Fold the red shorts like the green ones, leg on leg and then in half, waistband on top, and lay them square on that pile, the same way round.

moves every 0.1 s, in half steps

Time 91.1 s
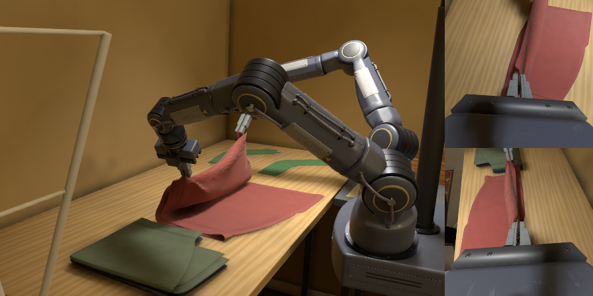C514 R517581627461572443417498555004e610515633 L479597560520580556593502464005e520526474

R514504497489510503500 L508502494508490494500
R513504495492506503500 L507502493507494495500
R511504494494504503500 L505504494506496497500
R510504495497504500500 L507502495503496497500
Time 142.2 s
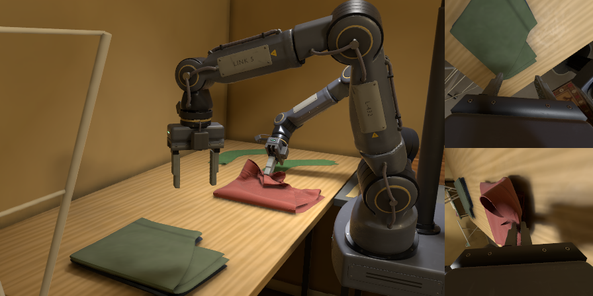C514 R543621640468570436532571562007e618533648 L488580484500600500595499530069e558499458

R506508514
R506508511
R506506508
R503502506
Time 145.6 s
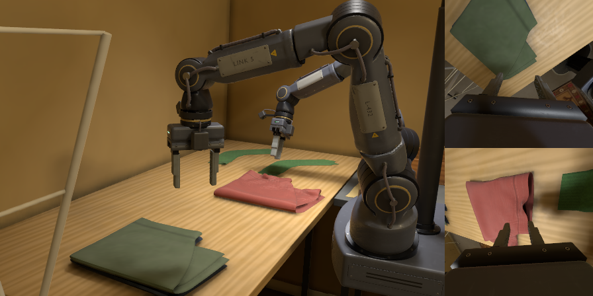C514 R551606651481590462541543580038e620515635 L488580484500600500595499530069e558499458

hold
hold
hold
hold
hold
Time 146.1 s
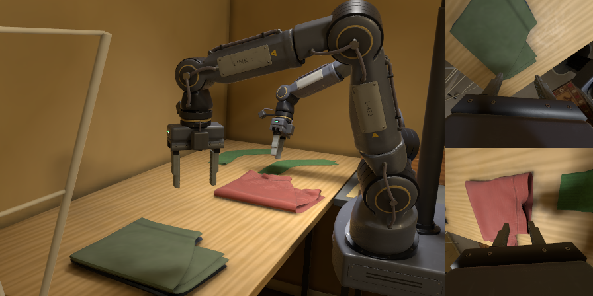C514 R551606651481591462541542581041e620515635 L488580484501600500595499530069e558499458

R495498493500500500509 L510500512500500500482
R489498485 L521502527
R483498480 L526502537500498500500
R482496478503500500500 L529504540
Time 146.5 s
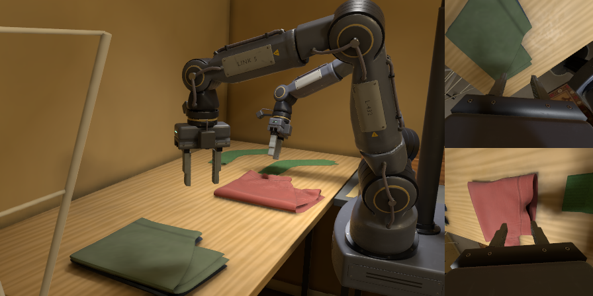C514 R548606648481591462541542581050e619515635 L492580490501600500595499531050e559498458

R482496478 L530506544503496500500
R480498477504502501500 L533506547503496500500
R476498476506502500500 L535506551503494500500
R476496473508500500500 L535508554504492501500
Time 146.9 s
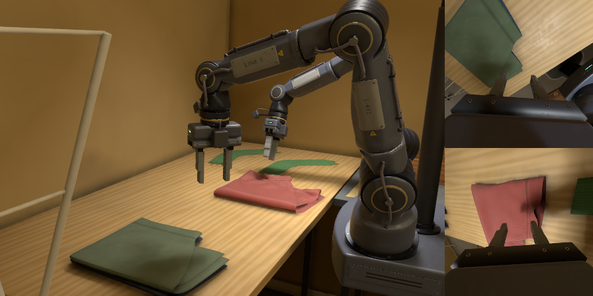C514 R544605643481592466542539582050e617514633 L498582501500600502594499535051e560497460

R475496471508500500500 L538510556504490501500
R475498471508502500500 L541510556504488501500
R475498471511502499500 L541512559506486500500
R473498470514502499500 L541514562507486501500
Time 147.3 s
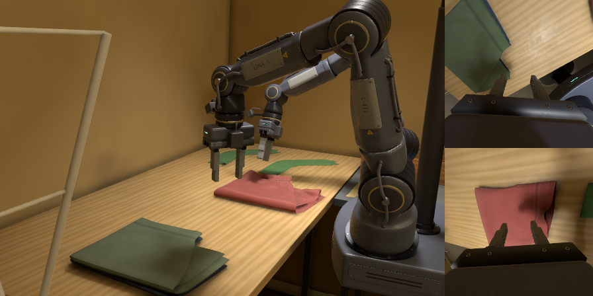C514 R538605637482594473543533584050e614512630 L506585513500600505590498543051e561497461

R472496469514502499500 L543514563507484501500
R473498467514502499500 L545516563507482501500
R474498469514502499500 L544516562508482500500
R473498467517502499500 L543518563508480500500
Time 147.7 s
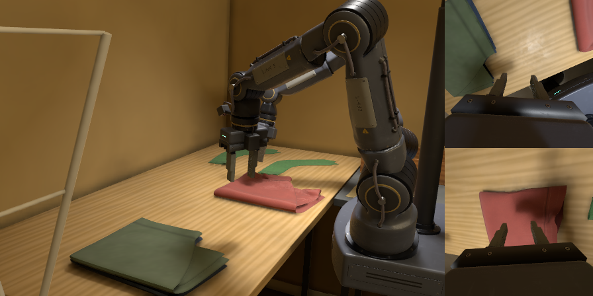C514 R532605631482597483544523587050e610509626 L515588527498599510584496554051e560496464

R472498469518502498500 L541518562510480501500
R471498466518500498500 L543520563510478501500
R474500469517502499500e474496484 L543520563510478501500
R474500469518502501500 L543520563507478501500
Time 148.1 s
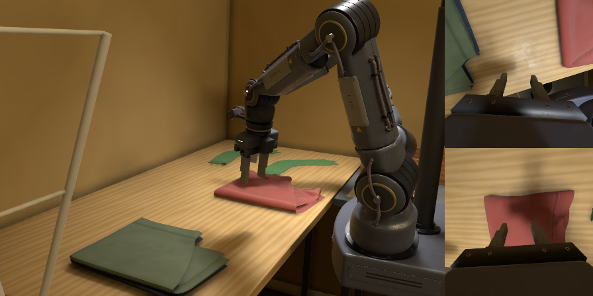C514 R526605625483598496546511588050e604508622 L524593540495599516574493567051e558496469

R474504469517502499500 L543522560507480501500
R474506469517502499500 L540524558510480501500
R474508469517502499500 L541526559510480501500
R476508470515502498500 L541526556507482501500
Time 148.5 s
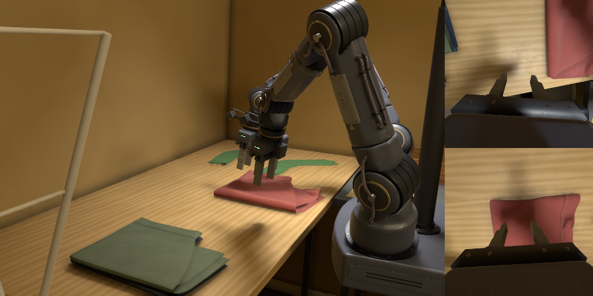C514 R520607618484598509547500588050e597507617 L532598553492598520564490576051e555496478

R477510471514502499500 L538526553507484501500
R477512471514502499500 L538528553507484501500
R479514473513500498500 L535528551506486500500
R479514473510500498500 L534528549506488500500
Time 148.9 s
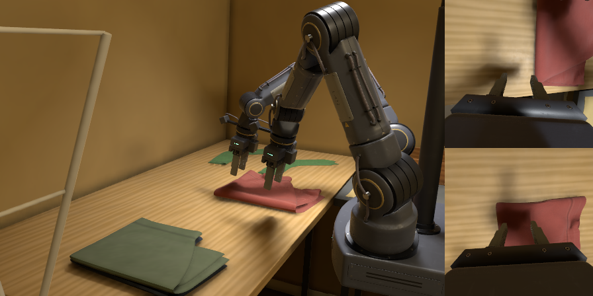C514 R515610612485597518547491588050e589508612 L540604564489597523556487582051e555497490

R482514475508502500500 L531528547504490501500
R482512475507502501500 L530528544504490501500
R483514477506500500500 L530526541504492501500
R485514478506500500500 L529524537503494500500
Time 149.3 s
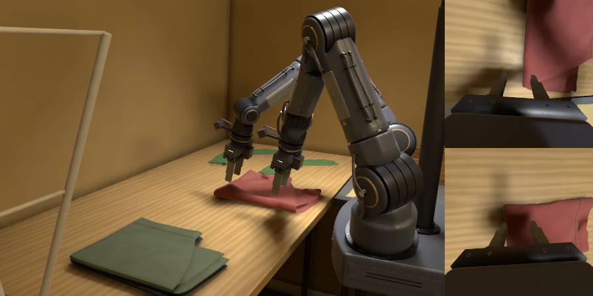C514 R511613608486596523548487587050e582510608 L546610573487596524550485585051e557499502

R486512479 L524524533
R488512481503500500500 L523522531503498500500
R489510485 L518520527
R491508486 L517516523
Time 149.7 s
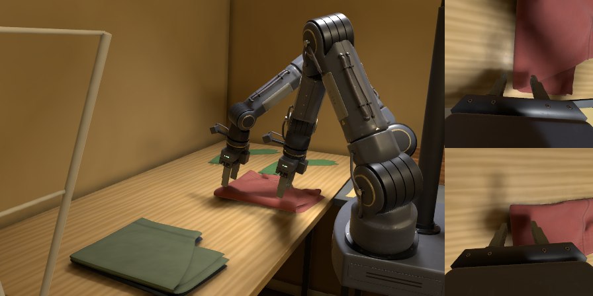C514 R509616604486596524548485586050e578512605 L550615580487596525549484586051e559501511

R494504492 L512510514
hold
hold
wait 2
R501502499 L499504499
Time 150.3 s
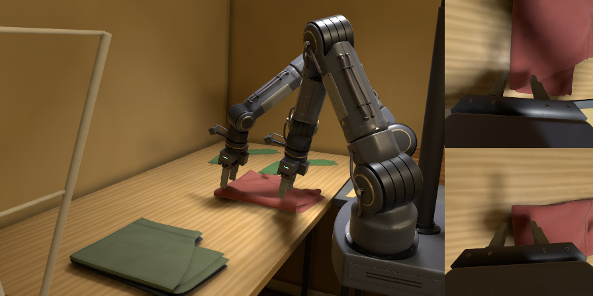C514 R508616604486596524548485586050e577512604 L551616581487596525549484586051e560502514

R501508499499500501503 L499508499499498501500
R500516500 L496516499e494510513
R500522500499500501500 L494522497499500501503
R500524500 L493524496497500500500
